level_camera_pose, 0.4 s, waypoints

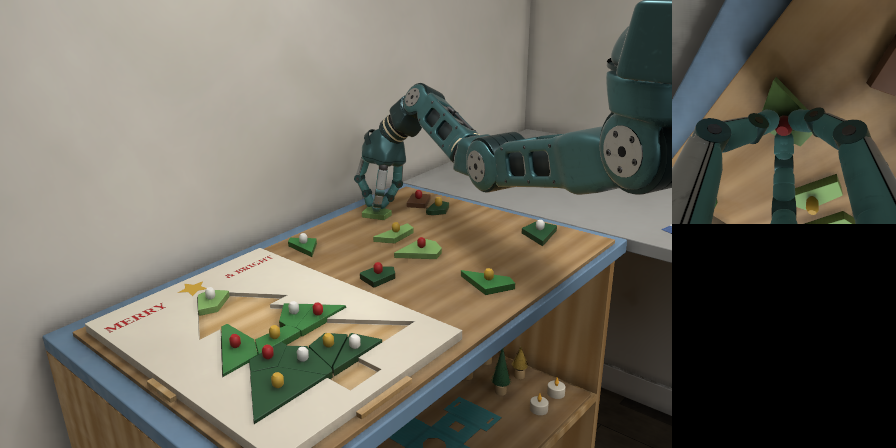R 55 527 1363, -18 98 0, 84 15 -53, 11, tips 0 -14 152, 12 7 153, -12 7 153. Base. Camera 566, -2 39 92, 100 6 0
R514632591482598500584515447011t500500500i500500500m500500500 B500500500

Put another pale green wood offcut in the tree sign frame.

R512623589484599503589516458000t500512493i483490489m517490489
